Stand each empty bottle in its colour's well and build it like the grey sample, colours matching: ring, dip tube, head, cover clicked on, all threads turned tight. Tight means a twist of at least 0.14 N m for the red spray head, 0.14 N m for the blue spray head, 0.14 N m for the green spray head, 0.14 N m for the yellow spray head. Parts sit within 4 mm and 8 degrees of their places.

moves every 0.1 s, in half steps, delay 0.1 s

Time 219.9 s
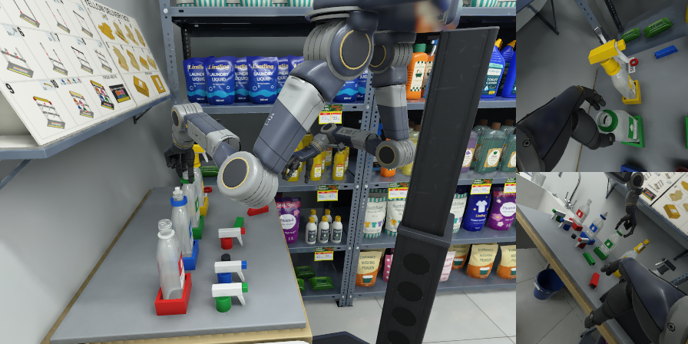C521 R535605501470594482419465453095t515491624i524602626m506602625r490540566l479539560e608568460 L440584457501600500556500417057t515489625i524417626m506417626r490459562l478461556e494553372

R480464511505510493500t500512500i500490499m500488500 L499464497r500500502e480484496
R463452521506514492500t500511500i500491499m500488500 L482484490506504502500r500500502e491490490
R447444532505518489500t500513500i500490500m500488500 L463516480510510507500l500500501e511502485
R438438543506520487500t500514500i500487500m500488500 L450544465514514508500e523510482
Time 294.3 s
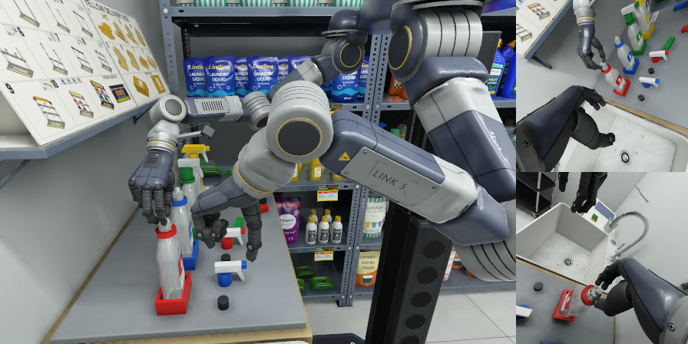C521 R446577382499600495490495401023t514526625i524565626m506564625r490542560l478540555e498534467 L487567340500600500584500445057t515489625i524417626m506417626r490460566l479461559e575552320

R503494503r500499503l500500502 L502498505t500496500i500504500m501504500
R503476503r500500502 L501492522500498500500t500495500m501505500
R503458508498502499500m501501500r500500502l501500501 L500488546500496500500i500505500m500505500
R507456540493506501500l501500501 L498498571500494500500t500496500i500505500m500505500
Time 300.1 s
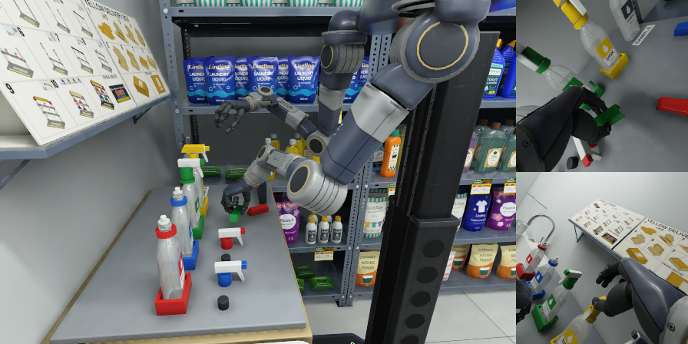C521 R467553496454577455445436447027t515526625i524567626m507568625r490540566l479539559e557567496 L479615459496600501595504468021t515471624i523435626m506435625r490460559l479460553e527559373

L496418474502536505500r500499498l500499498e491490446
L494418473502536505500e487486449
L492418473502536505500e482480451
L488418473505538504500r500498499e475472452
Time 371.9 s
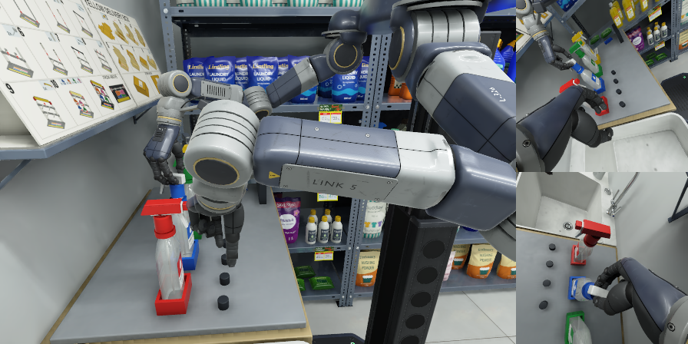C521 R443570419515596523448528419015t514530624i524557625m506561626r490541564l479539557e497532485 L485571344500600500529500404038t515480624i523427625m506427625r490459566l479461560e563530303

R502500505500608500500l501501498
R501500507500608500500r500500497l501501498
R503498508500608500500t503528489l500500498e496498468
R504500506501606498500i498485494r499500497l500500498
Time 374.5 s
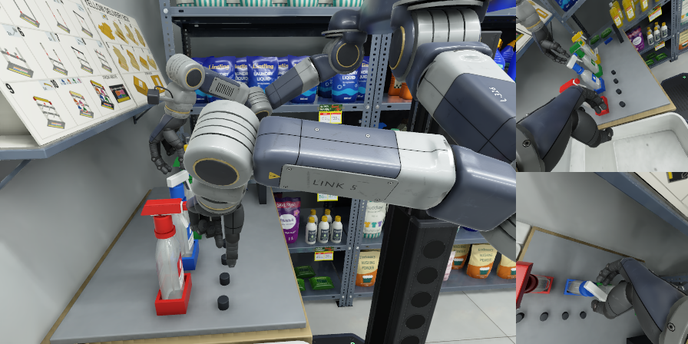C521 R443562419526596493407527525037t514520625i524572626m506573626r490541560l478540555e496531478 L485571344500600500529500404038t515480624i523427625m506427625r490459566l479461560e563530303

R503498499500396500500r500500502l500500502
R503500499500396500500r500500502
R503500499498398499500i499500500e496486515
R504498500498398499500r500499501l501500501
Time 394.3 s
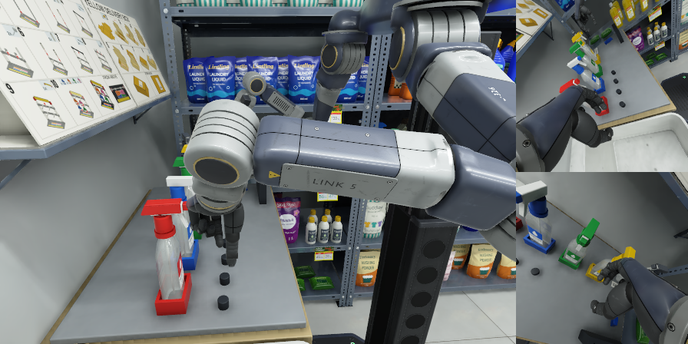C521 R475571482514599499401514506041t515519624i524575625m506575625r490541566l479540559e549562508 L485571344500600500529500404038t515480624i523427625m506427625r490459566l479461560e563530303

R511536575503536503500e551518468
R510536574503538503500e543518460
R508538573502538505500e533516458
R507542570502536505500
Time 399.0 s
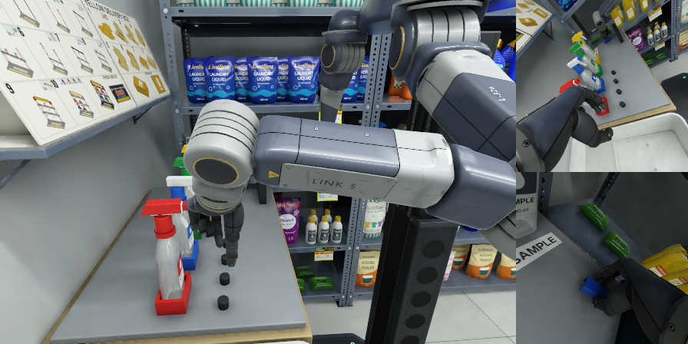C521 R474628543500600500480500598021t515528624i523564625m506564625r490540561l479540555e556566499 L485571344500600500529500404038t515480624i523427625m506427625r490459566l479461560e563530303

R498434480502468501500m500495498r500501497l500500498e527506483
R498430475502464501500e524506480
R497428472502464501500e521506481
R496430470504464502500r500501498l500501499e517504486
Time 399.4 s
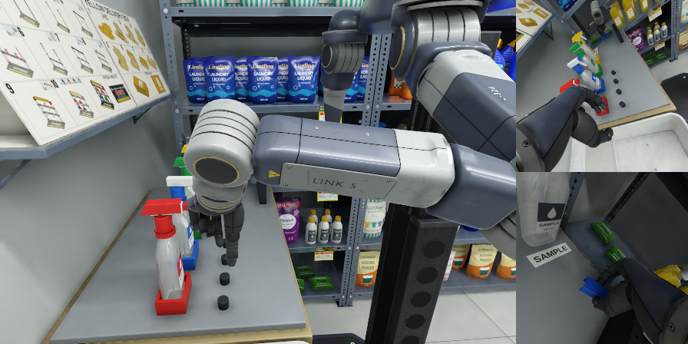C521 R473615539499600502458498591021t515528624i523564626m507564625r490541558l479540553e562567496 L485571344500600500529500404038t515480624i523427625m506427625r490459566l479461560e563530303

R493430466503462503500
R493432466501462503500
R493434465502462501500r499501499l500501499
R494434463502462501500
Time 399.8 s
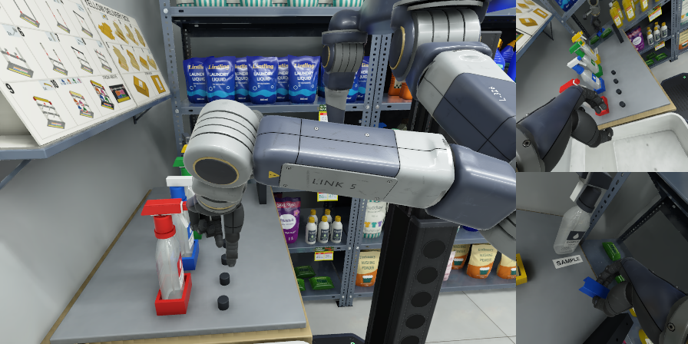C521 R471599531497600503434495575021t515528624i523564626m507564625r490542556l478541552e565568493 L485571344500600500529500404038t515480624i523427625m506427625r490459566l479461560e563530303

R493436460501462503500
R494438458501462503500e500492530
R493438456501462503500e498488540
R491440455501464503500e492484544
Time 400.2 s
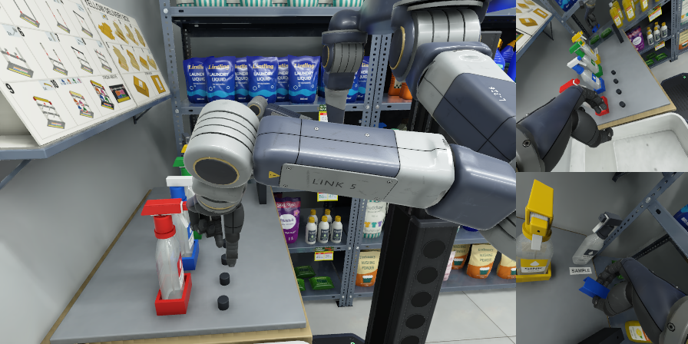C521 R469585522494600504416493553021t515528624i523564626m507564625r490543556l478542551e565567496 L485571344500600500529500404038t515480624i523427625m506427625r490459566l479461560e563530303

R490442452499462502500e487482545
R491444450498462504500e484480548
R490446448498464504500
R491448446500464504500
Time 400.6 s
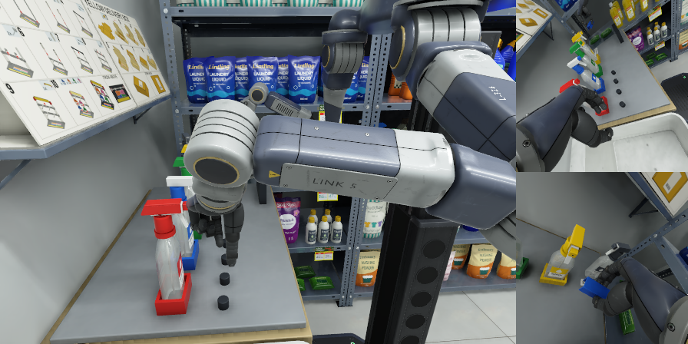C521 R466572512491600502404491527021t515528624i523564626m507564625r490543556l478542551e563563506 L485571344500600500529500404038t515480624i523427625m506427625r490459566l479461560e563530303

R489450445500462504500
R488452442499462502500
R489454441499462502500
R487458440498462504500
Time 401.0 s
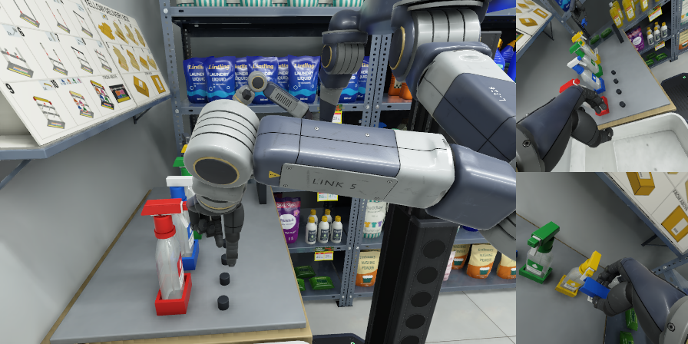C521 R463561499489599500401489499021t515528624i523564626m507564625r490543556l478542551e557558515 L485571344500600500529500404038t515480624i523427625m506427625r490459566l479461560e563530303

R487462438498464504500
R486464435498464504500e456468527
R487466434498462504500
R485472433497462503500
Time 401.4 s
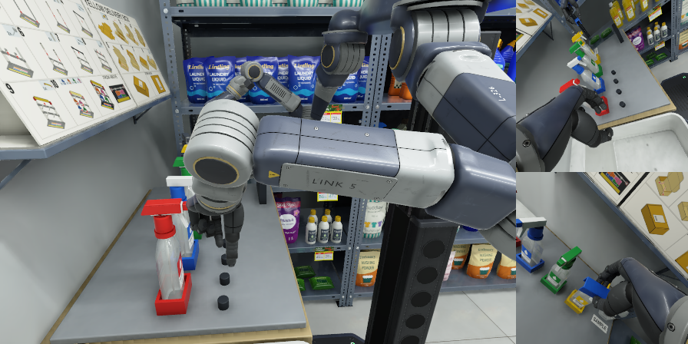C521 R460553485487599496405487471021t515528624i523564626m507564625r490543556l478542551e547552522 L485571344500600500529500404038t515480624i523427625m506427625r490459566l479461560e563530303

R485476433497464503500
R484478430497464503500
R485484428497462503500
R485488428498462504500
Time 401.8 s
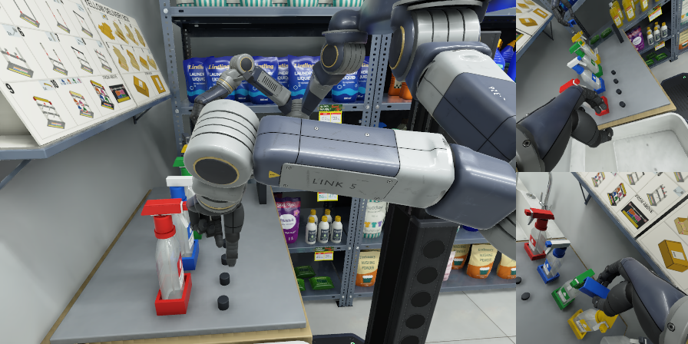C521 R456547469488599491417485446021t515528624i523564626m507564625r490543556l478542551e536546523 L485571344500600500529500404038t515480624i523427625m506427625r490459566l479461560e563530303

R485492428498464504500e448476489
R483498427497464503500e450478485
R485504428497462503500
R485508428497462503500
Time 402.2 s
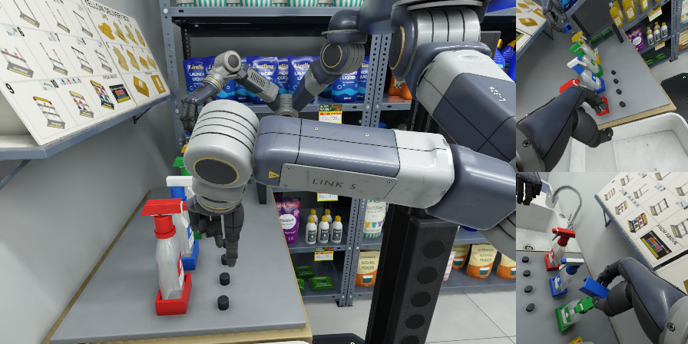C521 R452546453489598486436483425021t515528624i523564626m507564625r490543556l478542551e525541521 L485571344500600500529500404038t515480624i523427625m506427625r490459566l479461560e563530303

R484514430497464501500
R484520430496464500500
R485526433495464502500
R486532437497464503500
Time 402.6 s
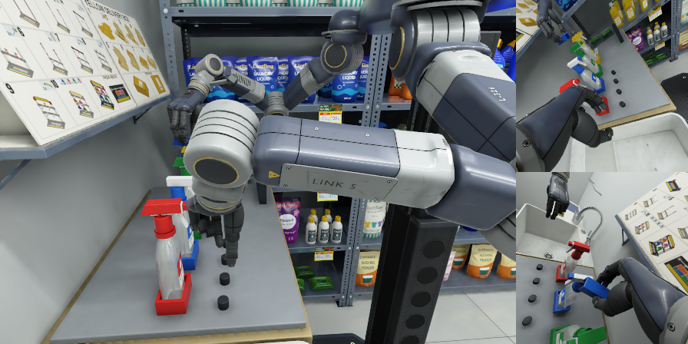C521 R448549437493598481460480410021t515528624i523564625m507564625r490543556l478542551e514538513 L485571344500600500529500404038t515480624i523427625m506427625r490459566l479461560e563530303

R487538444497464501500
R490540452497468501500
R495536467497474501500t502510498m499495498
R497530481497480501500
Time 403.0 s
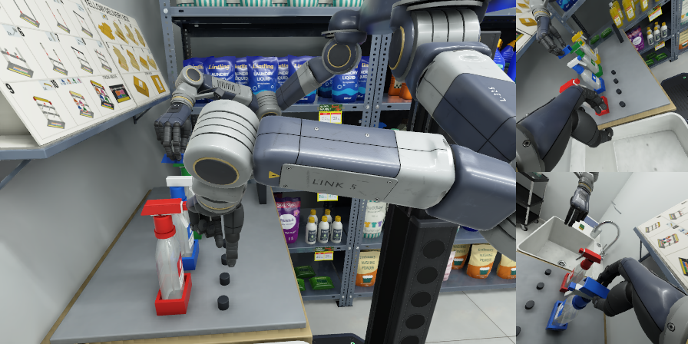C521 R445557424498598478485478404021t515528624i523564626m507564625r490543556l478542551e506537503 L485571344500600500529500404038t515480624i523427625m506427625r490459566l479461560e563530303

R499520491497488501500e490494487
hold
hold
hold
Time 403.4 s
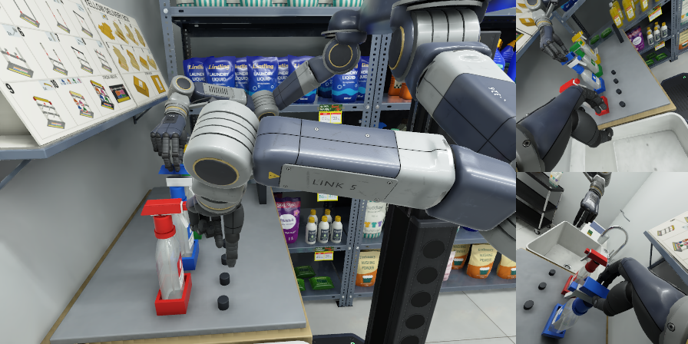C521 R444562420500597477495477403021t516528624i523564626m506564625r490543556l478542551e504536500 L485571344500600500529500404038t515480624i523427625m506427625r490459566l479461560e563530303

hold
hold
hold
R503500503
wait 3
R501502503500494500500
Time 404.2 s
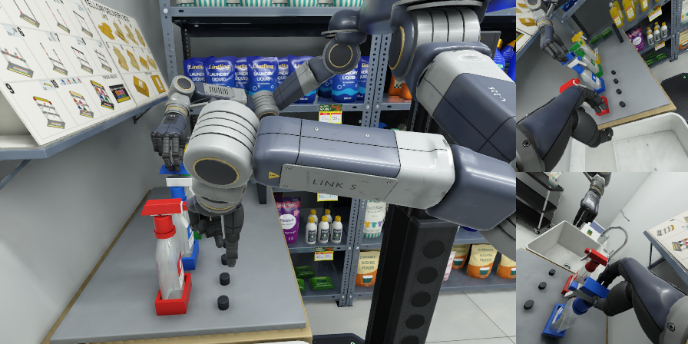C521 R444562421500597477495477403021t516528624i523564626m506564625r490543556l478542551e505536500 L485571344500600500529500404038t515480624i523427625m506427625r490459566l479461560e563530303

R500506504500488500500t500510497i500495498m500496498
R500508504499490502500
R502510501
R503506497500500500500
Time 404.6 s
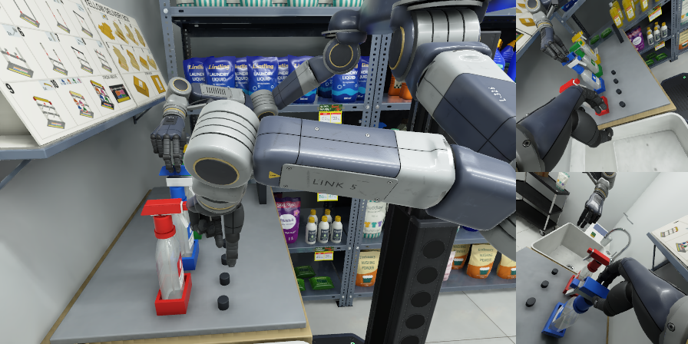C521 R444563421501597477501477403021t516528624i524564625m506564625r490543556l478542551e504536499 L485571344500600500529500404038t515480624i523427625m506427625r490459566l479461560e563530303

R502500494503500499500
R502498494513500501500
R502500494523500501500
R501500492529500499500
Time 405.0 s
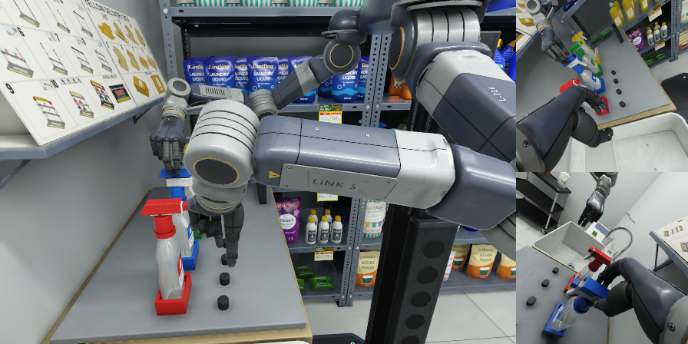C521 R444564420501598481501481402021t516528624i524564625m506564625r490543556l478542551e502535497 L485571344500600500529500404038t515480624i523427625m506427625r490459566l479461560e563530303

R501502492529500499500
R503508497517500501500
R504514502
R505516504
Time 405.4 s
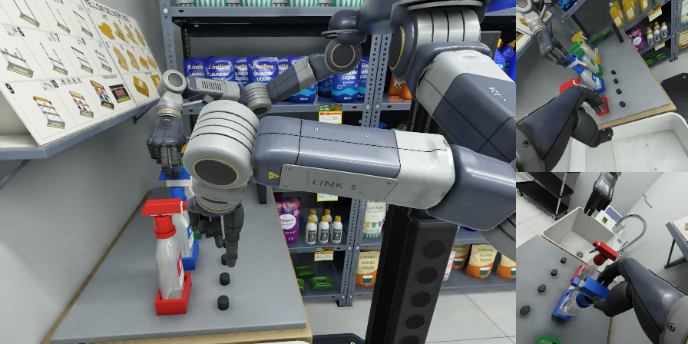C521 R444566419501600499501499400021t516528624i524564625m506564625r490543556l478542551e498529494 L485571344500600500529500404038t515480624i523427625m506427625r490459566l479461560e563530303

R504516506
hold
hold
R502498501
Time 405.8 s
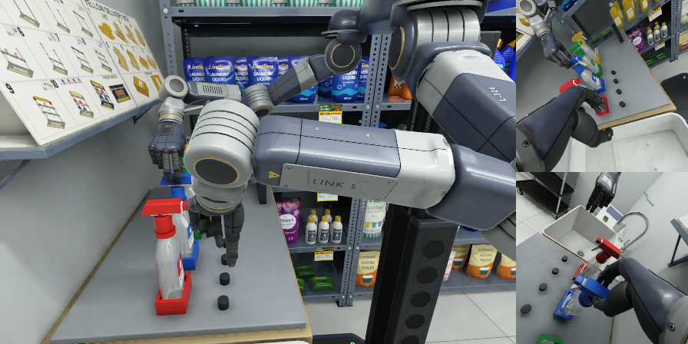C521 R444569419501600499501499400021t516528624i524564625m506564625r490543556l478542551e499531494 L485571344500600500529500404038t515480624i523427625m506427625r490459566l479461560e563530303

hold
Rt500514497i499493499m500494498
R503500503t502525492i498488497m499489496r500500501l501499501
R503504503t503534486i498483494m499484493
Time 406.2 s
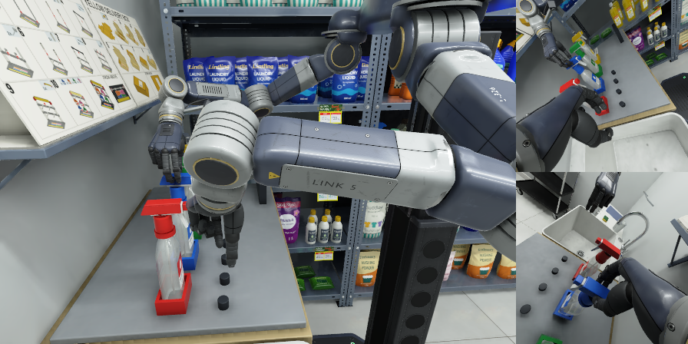C521 R444569419501600499501499400021t515528624i524564625m506564625r490543556l478542551e499531494 L485571344500600500529500404038t515480624i523427625m506427625r490459566l479461560e563530303

R503512503
R504520502t504534485i497481493m500483492r500501499
R503526503i496482493l500501499
R501532503503500499500
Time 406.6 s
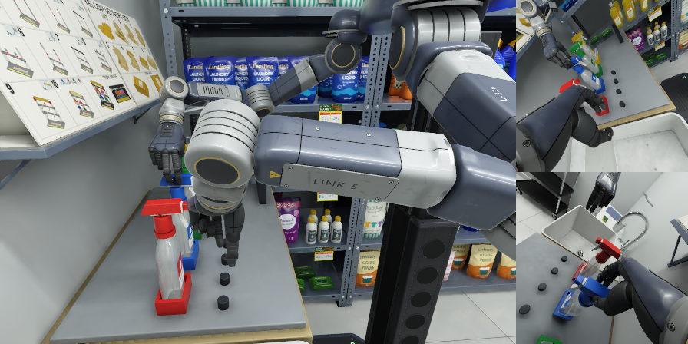C521 R444569419500600498501498400019t515529624i525563625m505564624r490543557l479541552e499531494 L485571344500600500529500404038t515480624i523427625m506427625r490459566l479461560e563530303

R501532503
R500528504
R500516504e498498504
R502504505
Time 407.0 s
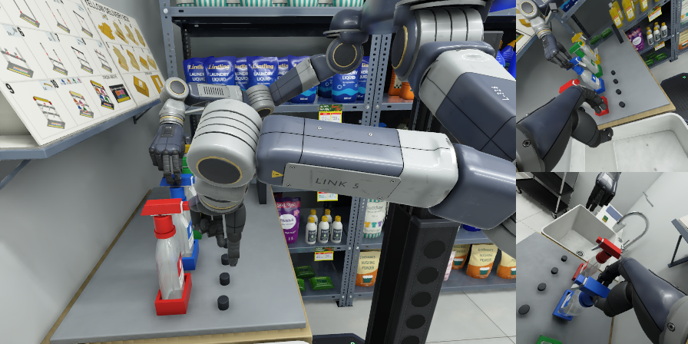C521 R444570419500600498501498400019t515529624i523563625m506563624r490543556l478542551e499531493 L485571344500600500529500404038t515480624i523427625m506427625r490459566l479461560e563530303

R503494503
R503488503
R506486502
hold
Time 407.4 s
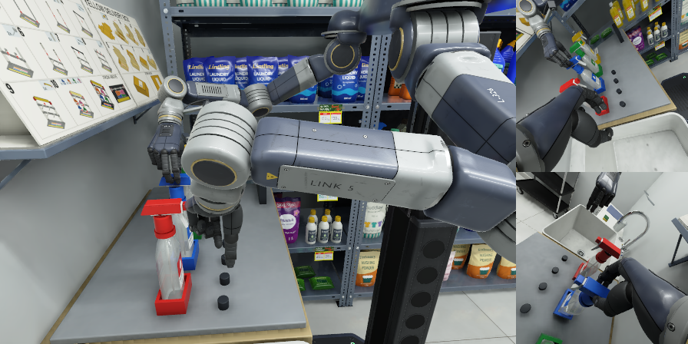C521 R443569419501600499501499400019t515529624i523563625m506563624r490543556l478542551e498530494 L484572344501600500529500404038t515480624i523427625m506427625r490459566l479461560e563530303

R506496502
hold
hold
R503506499500492500500t504532487i498483494m500485494
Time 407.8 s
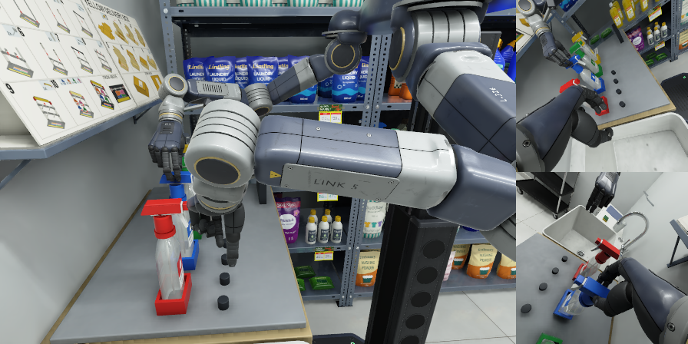C521 R444568419501600499501499400019t515529624i523563625m506563624r490543556l478542551e498530494 L485571344500600500529500404038t515480624i523427625m506427625r490459566l479461560e564530303

R506510496500486500500t503527491i498486496m500488496
R505506498500490500500t502522493i498489497m499490497
Rt502519495i498490497m499491497
Rt501517495i499491497m499492497
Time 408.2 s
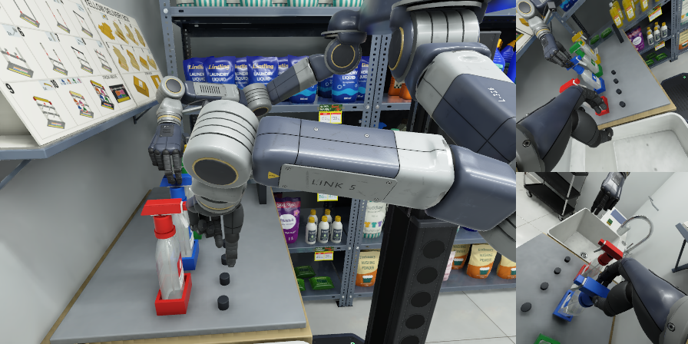C521 R444569418501600499508499400020t515529624i524563626m506564625r490543556l478542551e498529492 L485571344500600500529500404038t515480624i523427625m506427625r490459566l479461560e563530303

Rt501516495m500493497
Rt501513497i499493498m500494498
Rt500505499i499497499m500498499
R502498501t500499500i500501500m500501500
Rt500499500i500502500m500502500
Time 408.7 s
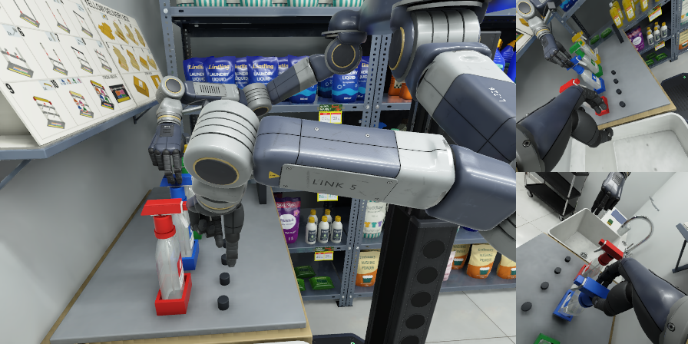C521 R444569419501600499508499400021t515527624i524563625m506564625r490543556l478542551e498529492 L485571344500600500529500404038t515480624i523427625m506427625r490459566l479461560e563530303

Rt500498500i500503500m500503500
Rt500497500i500504500m500504500
Rt500492500i500509500m500508500r500498503l500498503
Rt500494500r500497504l500499503
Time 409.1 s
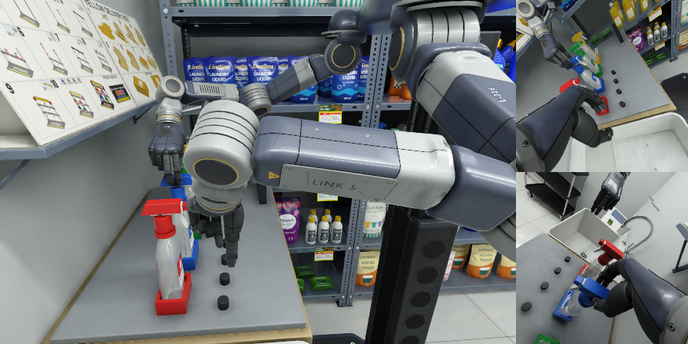C521 R444569418501600500508499400029t515524624i524568626m506568625r490543556l478542551e497529492 L485571344500600500529500404038t515480624i523427625m506427625r490459566l479461560e563530303

Ri500505500r500498507l501498505
R503496503t500498500i500503500m500503500l500499503
R503480503t500491500i500510500m500510500r500499503l500500503
R506458502t500490500i500510500m500510500r500500502l500500502
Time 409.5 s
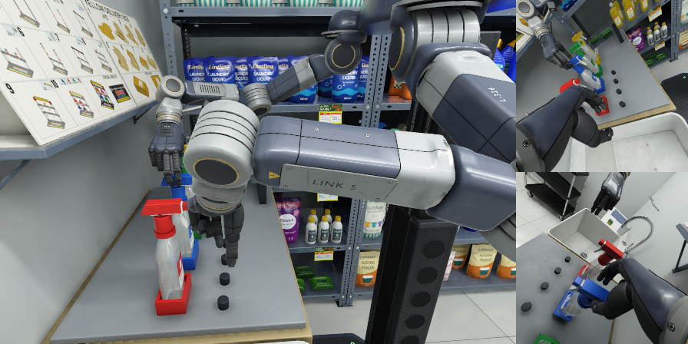C521 R444569419501600500508499400041t515518624i524575626m506575625r490540563l478540556e497529492 L485571344500600500529500404038t515480624i523427625m506427625r490459566l479461560e563530303

R512440503r500500502
R520428504m500503500r500500502l501500501e490470513
R531418505t500499500r500500502l501500501
R536412507502500501500
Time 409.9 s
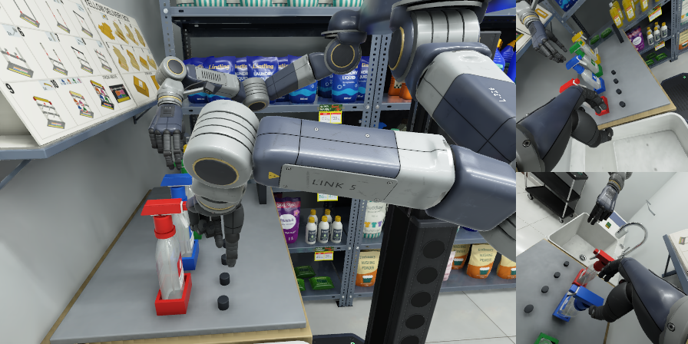C521 R447555419501600500508499400060t515509624i524584626m506584625r490540565l478540558e496525494 L485571344500600500529500404038t515480624i523427625m506427625r490459566l479461560e563530303

R536410507l500499501
R534412508
R529422508l500499501e490462509
R523434508
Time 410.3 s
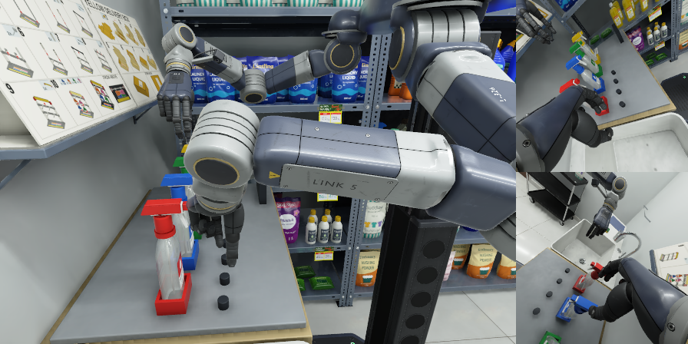C521 R454536420500600500508500400060t515509624i524584626m506584625r490540566l478539559e495518498 L485571344500600500529500404038t515480624i523427625m506427625r490459566l479461560e563530303

R516448509
R511464509500500500500
R507480505
hold
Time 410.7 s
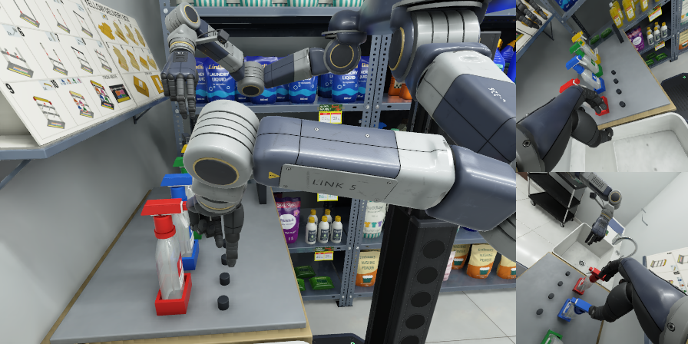C521 R457526421500600500508500400060t515509624i524584626m506584625r490540566l478539559e493512499 L485571344500600500529500404038t515480624i523427625m506427625r490459566l479461560e563530303

hold
R503500503
hold
hold
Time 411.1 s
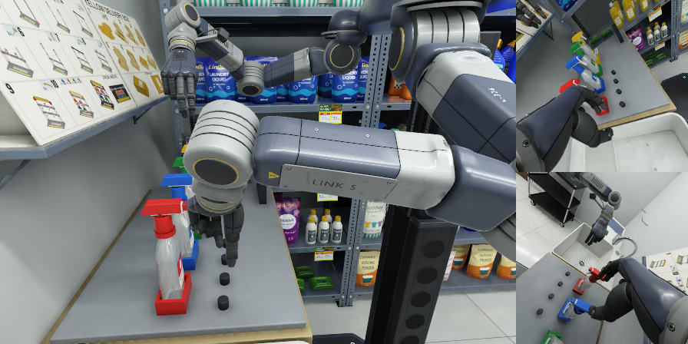C521 R457526421500600501508501400060t515509624i524584626m506584625r490540566l478539559e493512499 L485571344500600500529500404038t515480624i523427625m506427625r490459566l479461560e563530303

hold
hold
hold
hold
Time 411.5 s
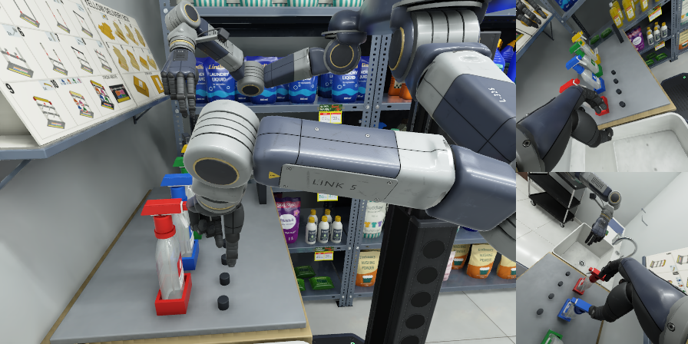C521 R457526421500600501508500400060t515509624i524584626m506584625r490540566l478539559e493512499 L485571344500600500529500404038t515480624i523427625m506427625r490459566l479461560e563530303

done
